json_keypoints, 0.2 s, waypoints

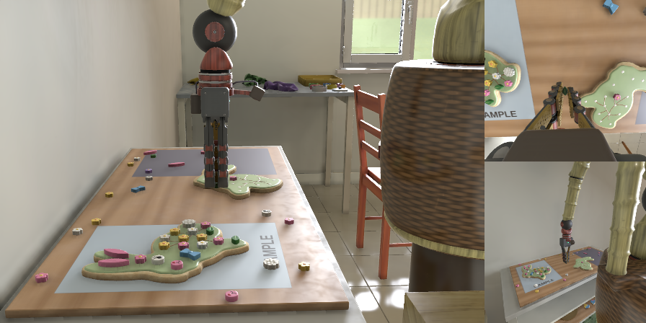R 496 212 73, 1 1 -100, 37 -93 -1, 10. Base. Camera 118 1092 353, 33 -91 -25, -94 -34 -1
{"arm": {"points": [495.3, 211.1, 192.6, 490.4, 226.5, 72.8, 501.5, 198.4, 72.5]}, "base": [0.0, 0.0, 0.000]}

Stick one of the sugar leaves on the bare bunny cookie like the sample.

{"arm": {"points": [480.3, 170.9, 192.1, 476.5, 184.7, 72.1, 486.0, 157.7, 72.1]}}
